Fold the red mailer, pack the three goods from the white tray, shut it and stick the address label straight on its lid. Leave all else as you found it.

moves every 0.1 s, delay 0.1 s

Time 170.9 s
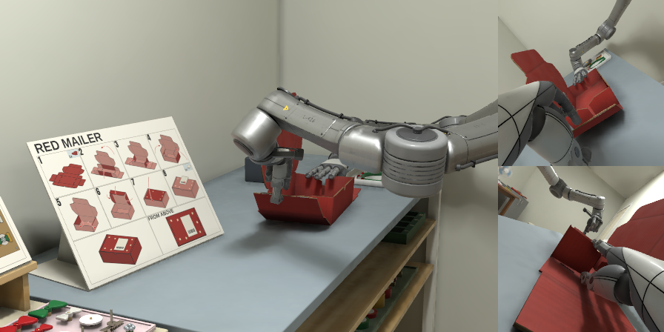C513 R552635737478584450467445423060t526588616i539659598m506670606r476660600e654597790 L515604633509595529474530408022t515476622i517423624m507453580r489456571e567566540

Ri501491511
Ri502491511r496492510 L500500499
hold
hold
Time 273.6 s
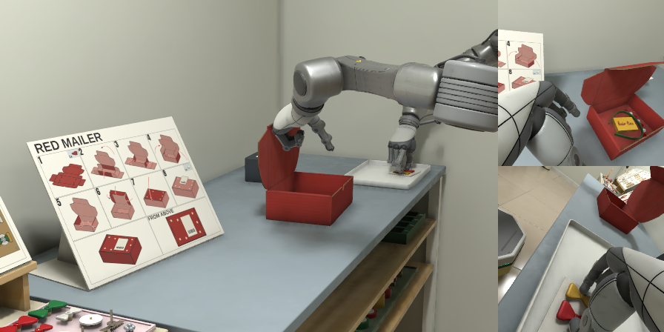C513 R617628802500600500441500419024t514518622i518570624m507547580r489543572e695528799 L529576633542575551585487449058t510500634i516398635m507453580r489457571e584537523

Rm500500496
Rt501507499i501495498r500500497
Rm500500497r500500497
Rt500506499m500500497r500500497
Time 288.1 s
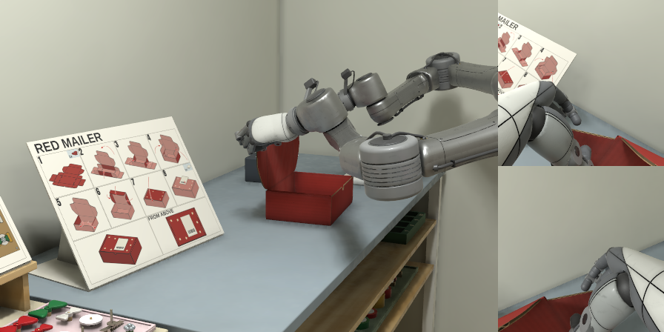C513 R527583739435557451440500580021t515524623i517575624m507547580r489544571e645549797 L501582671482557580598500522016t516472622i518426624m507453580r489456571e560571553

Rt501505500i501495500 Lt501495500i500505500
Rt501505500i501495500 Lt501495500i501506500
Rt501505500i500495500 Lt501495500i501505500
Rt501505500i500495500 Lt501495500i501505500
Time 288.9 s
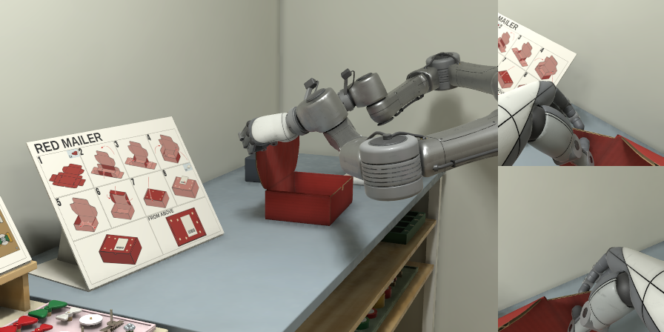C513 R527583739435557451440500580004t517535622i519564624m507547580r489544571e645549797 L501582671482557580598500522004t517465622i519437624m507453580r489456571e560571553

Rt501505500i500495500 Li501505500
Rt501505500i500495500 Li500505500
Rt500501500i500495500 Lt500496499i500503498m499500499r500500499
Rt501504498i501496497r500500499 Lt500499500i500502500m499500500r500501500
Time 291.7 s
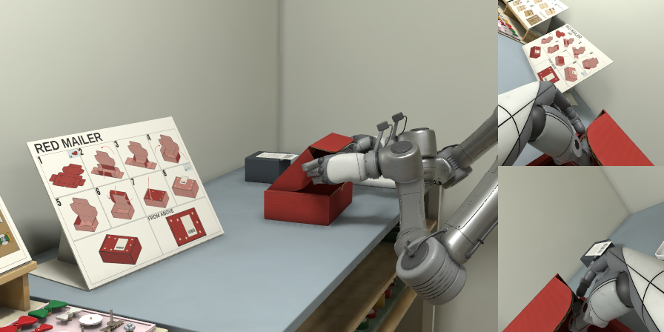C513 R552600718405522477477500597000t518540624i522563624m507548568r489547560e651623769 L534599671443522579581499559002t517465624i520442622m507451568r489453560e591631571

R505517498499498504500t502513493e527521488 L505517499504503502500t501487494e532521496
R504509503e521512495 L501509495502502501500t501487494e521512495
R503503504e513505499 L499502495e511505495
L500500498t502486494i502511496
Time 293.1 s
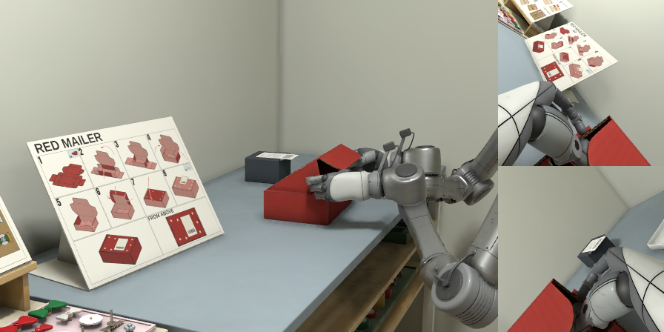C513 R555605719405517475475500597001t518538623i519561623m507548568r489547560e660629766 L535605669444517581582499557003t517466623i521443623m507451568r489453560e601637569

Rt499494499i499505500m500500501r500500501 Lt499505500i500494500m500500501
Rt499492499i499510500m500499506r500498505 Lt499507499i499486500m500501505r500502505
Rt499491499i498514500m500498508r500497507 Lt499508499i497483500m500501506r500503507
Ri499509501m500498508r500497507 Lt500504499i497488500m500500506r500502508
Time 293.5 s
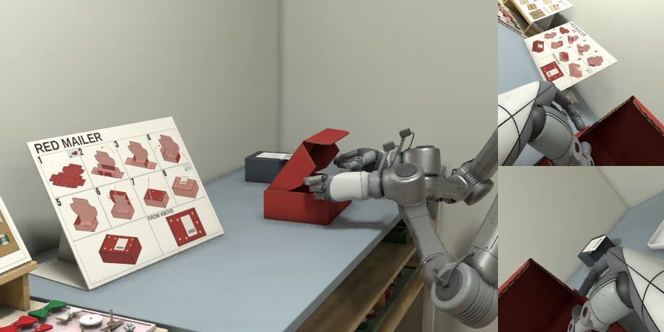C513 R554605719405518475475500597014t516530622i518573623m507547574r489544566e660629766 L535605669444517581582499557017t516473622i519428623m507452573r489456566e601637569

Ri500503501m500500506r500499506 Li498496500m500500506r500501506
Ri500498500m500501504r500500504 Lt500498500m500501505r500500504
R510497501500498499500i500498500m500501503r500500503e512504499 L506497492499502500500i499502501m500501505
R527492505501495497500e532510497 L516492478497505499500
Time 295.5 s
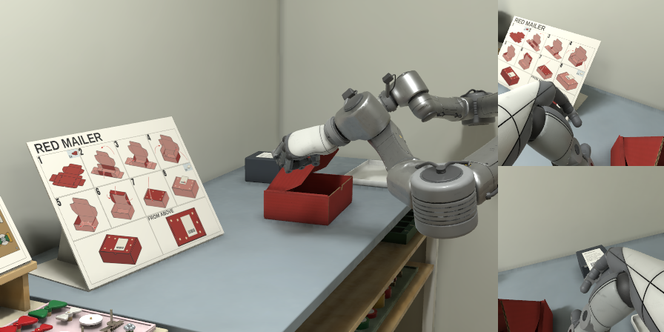C513 R561590745446571455436500577016t516528622i517573624m507547580r489543571e673578801 L523589645488570571599500517016t516472622i517427624m507453580r489456571e578580531

R493470482513494494500t499493500i499507500 L490498504491514503500t499506500i499494499
R489455473521490490500t498490501i499510501 L483497506488521504500t498509500i499491499
R488450469524489489500t498489504i499511504 L481496506487523505500t498511503i499489503
R488452469522489489500t497486508i500509507 L481495506487523505500t497513507i499489507
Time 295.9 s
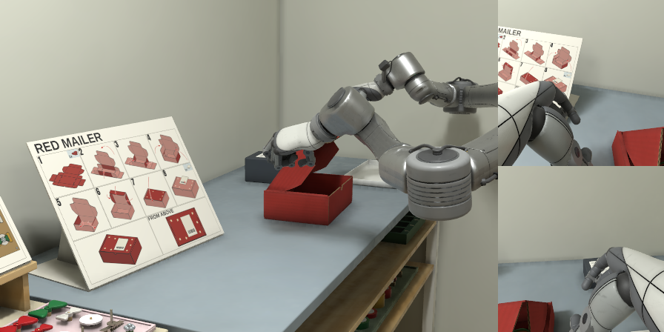C513 R557575737459586469427489567030t514519623i516583625m507547580r489543571e652564799 L517589647501580561600505492029t515480623i516418624m507453580r489456571e574571532

R488459469519489488500t497488510i500508509 L483495506486523505500t497512510i500489510
R485471467516489487500t497488507i500507507 L483495508486524506500i500495507
R480484465511490486500t499496503i500507504 L482495508486525506500t499506504i501496504
R476496464506490484500t500498501 L482496510486525506500t500502500i500499501
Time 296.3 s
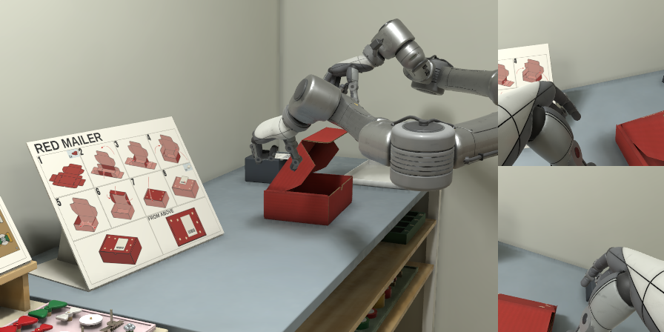C513 R550564722482597486415492551050t511505633i516595635m507547580r489543571e628550789 L509589649514591538588506453047t512493633i516407634m507453580r489456571e567560539

R474506463503491483500e455484466 L482497512486526506500t500502500
R474511463502492484500t500500501e462479467 L484498514487526507500t500499500
R473511463501492484500e464479464 L487498515489524507500
R473512463501492484500 L489499517492523507500
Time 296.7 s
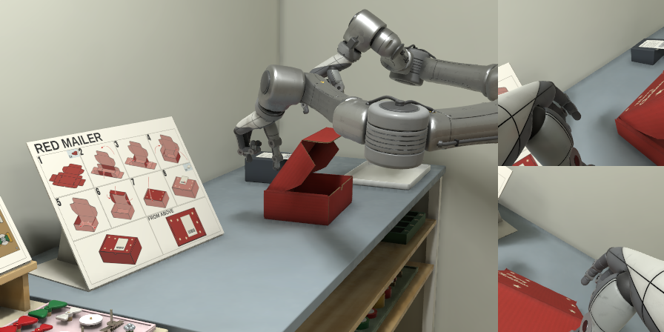C513 R541568708506599488410510542050t511505634i516596635m507547580r489543571e611541774 L503589653516597519569503427047t512493633i516406634m507453580r489456571e559555551

R473512463501492484500 L490501519494522507500t500499500
R479510471500494488500 L491503522496523507500
R490505486500497494500 L492504525497524508500
Rt500500499 L493503530497526508500
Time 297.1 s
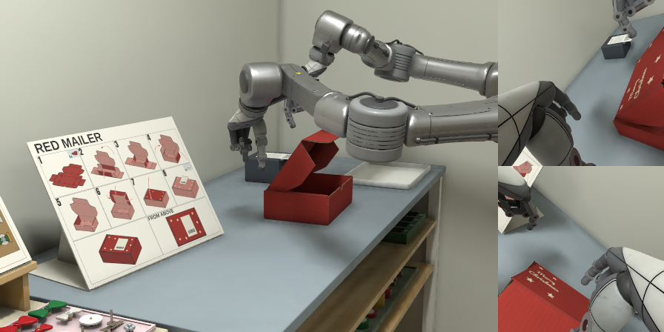C513 R533572697525596492410527534050t511506634i516596635m507547580r489543571e599540760 L498591663509599507536503407047t512492633i516406634m507453580r489456571e554556564

L494505532497527509500
L496506534497526508500
L500509533498524507500
L507510536499520506500
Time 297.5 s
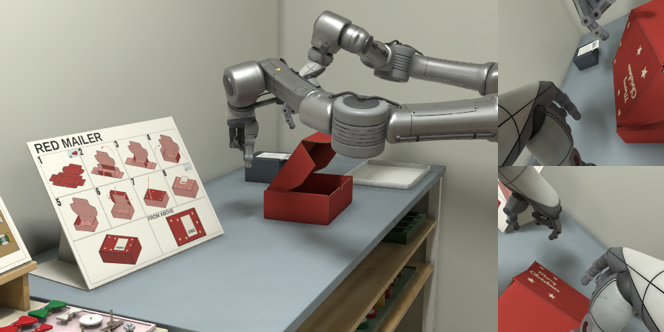C513 R533572697525597491410526534050t511506633i516596635m507547580r489543571e600540760 L496594675502600502504502400047t512492633i516406634m507453580r489456571e549557583

R501499500 L514513539500517505500e498505537
L519514543500516505500
L521515544501515505500
L520519538501513504500
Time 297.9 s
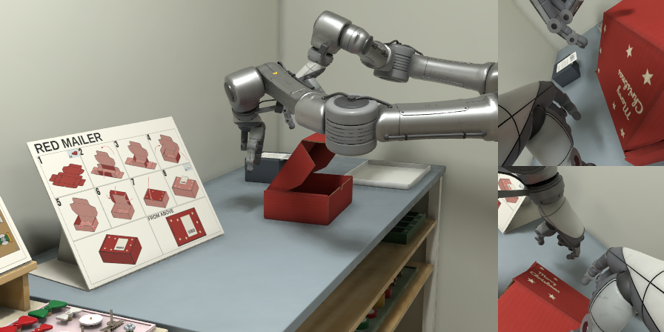C513 R533572697524597491410526534050t511506633i516596635m507547580r489543571e600540760 L503601694495600503477501403047t512492633i516406634m507453580r489456571e548559598

L517522527501509502500
R501499499 L513526514500505501500
L510529504500502501500
L507523499
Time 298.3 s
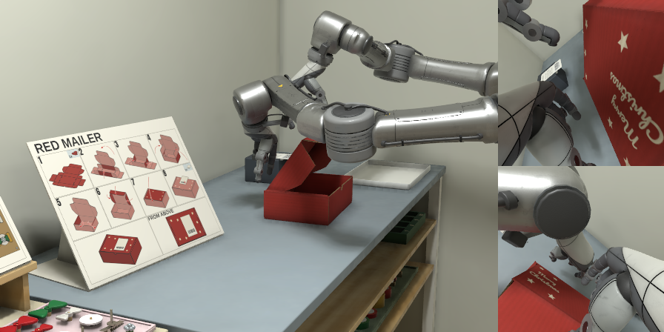C513 R533572697524597491410526534050t511506633i516596635m507547580r489543571e600540760 L507610700494600503471501404047t512492633i516406634m507453580r489456571e549566603

L504512499
hold
hold
hold
R507511497 L504499498
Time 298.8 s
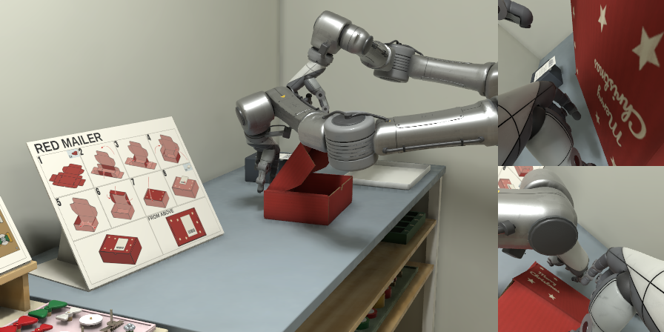C513 R533572697524597491410526534050t511506633i516596635m507547580r489543571e600540760 L508614700493600503471501404047t512492633i516406634m507453580r489456571e550568603

R514524495 L506499496
R518530493 L507500495
R518529493500500501500 L507500496e500500495
R518526493501500504500 Le500499499
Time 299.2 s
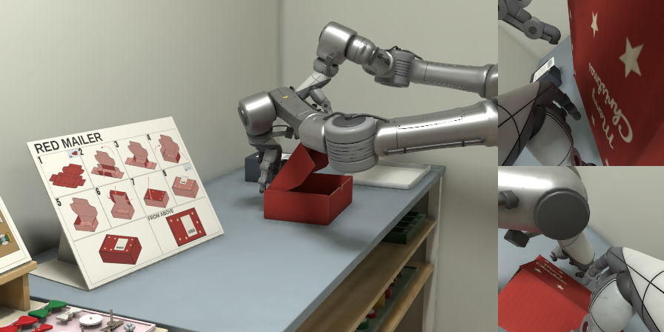C513 R538581695524597491410525534050t511505633i516596635m507547580r489543571e601546763 L509614698493600503471501404047t512492633i516406634m507453580r489456571e550568600

R518523494503500508500 L503499499
R518521494504500510500
R516520494504500511500
R509519496505500513500t500500501
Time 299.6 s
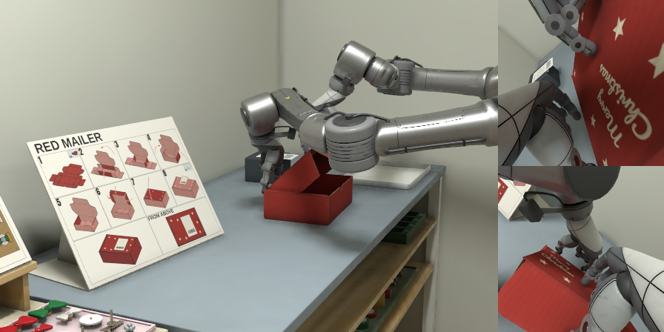C513 R545592693510599496407511535050t511505633i516597635m507547580r489543571e603553766 L510614698493600503471501404047t512492633i516406634m507453580r489456571e550568599

R502517499506500515500
R496516501505500513500
R492515503504500510500i500500501
R491515504503500507500e500509499
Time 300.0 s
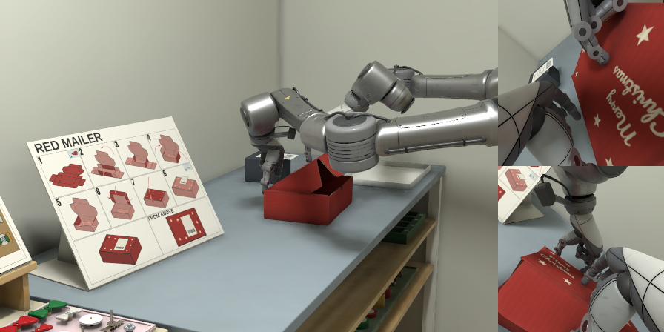C513 R543598693492600502407492535052t511503634i516597635m507547580r489543571e603558766 L510614698493600503471501404047t512492633i516406634m507453580r489456571e550568599

R493514503503500506500t501503500
R497511501503500506500t500504500i500495500
R501509500503500507500t500508501i500492500m500500498r500500498
R503509499503500508500t500508501m500500497r500500497
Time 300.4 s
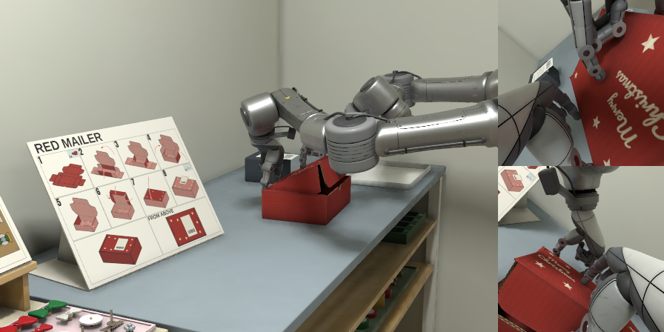C513 R542603694484598506408482535053t511502634i516595636m507547580r489543571e603561766 L510614698493600503471501404047t512492633i516406634m507453580r489456571e549568599

R505510499503500509500t500509500m500500496r500500497
R505512498504501510500t500507500m500500497r500501497
R506512498504501510500t500506500m500500497
R504506500501500501500t500505500i501493500r500501498
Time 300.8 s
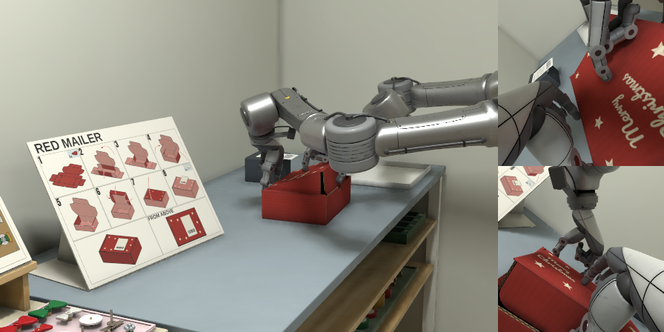C513 R543606693472595511411470534050t511505634i516595636m507547576r489544567e603567765 L510614698493600503471501404047t512492633i516406634m507453580r489456571e549568599

R503499502496500490500t500505500m500500498r500501498e502494503 Lt500499500
R501495503494500484500t499505500m500500498r500501497
R502495503494500484500t500504500i500493500m500500497
R502495504494500484500t500504500
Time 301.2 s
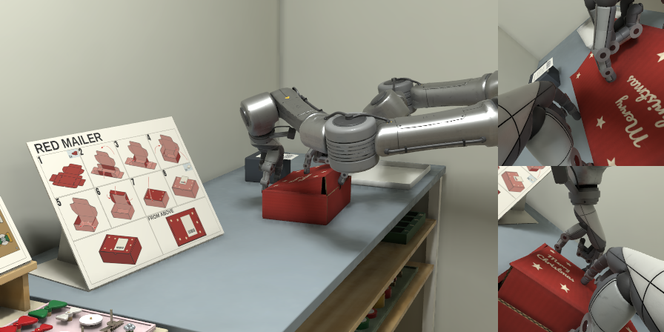C513 R544606694486599505408485535048t511507634i517595635m507547573r489545564e604564767 L510614698493600503471501404046t512492633i516406634m507453580r489456571e550568599

R503494503494500483500t500502500i500494499m499500500
R502494503493500483500i500495499m500500502r500499502
R501494503493500484500i500496498m500500503e500490501
R492493506495500486500m500500503r500499503e498487499
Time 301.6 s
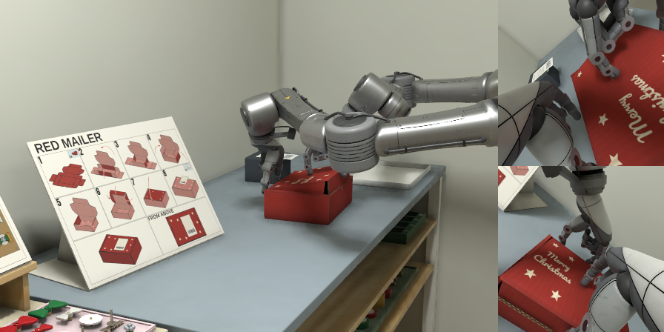C513 R545604695507600497407507535046t512508634i517593634m507547573r489545565e605560768 L510614698493600503471501404046t512492633i516406634m507453580r489456571e550568599

R483493508497500490500t500499500i500500501m500500503r500499503
R481501507500501500500t499497500i499506502m500500506r500499506
R487511505503501509500
R495519502505500514500t500498500r500500503
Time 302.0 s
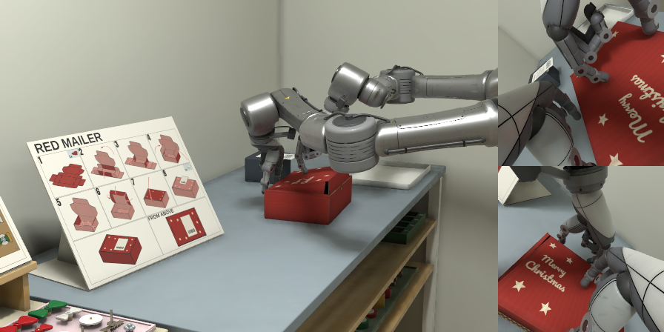C513 R539604698513599495408514536051t511504634i516596635m507547579r489543571e604559767 L510614698494600503471501404046t512492633i516406634m507453580r489456571e550568599

R501519500505500514500
R503514499503500509500t500502500
hold
hold
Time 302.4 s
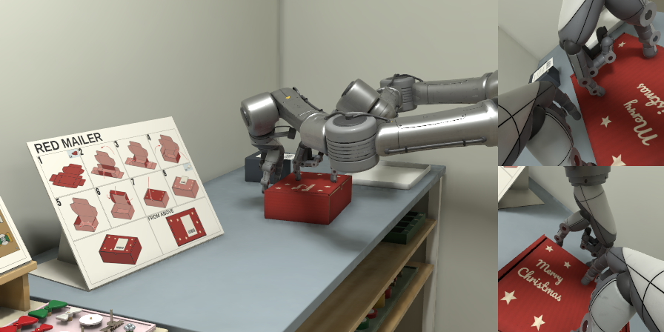C513 R538609698500600499407500536051t511505634i516596635m507547580r489543571e605563768 L510614698493600503471501404046t512492633i516406634m507453580r489456571e550568599

Rt500501500
R501500501i501500500 L500499500t500499498i500502498
R501484504501500500500t500501500 L497499501t501496495i500505495
R501467509501500501500 L495498502t502493492i500508492
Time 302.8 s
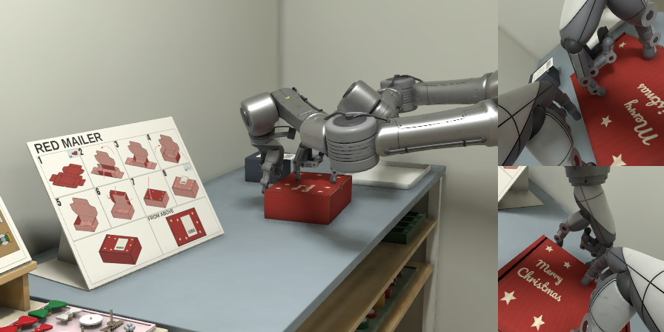C513 R538605699500600500407500536050t511505634i517596635m507547580r489543571e605562768 L509614698494600503471501404041t513489630i516411631m507453580r489456571e550568600

R501463523501500502500 L494496503t502491491i500510491
R502471537501500503500e522483525 L494492503t502490494i501510494
R502477548501500504500e529484531 L495478502t502490496i501510497
R502479550502500505500 L497463500t501493499i501510500
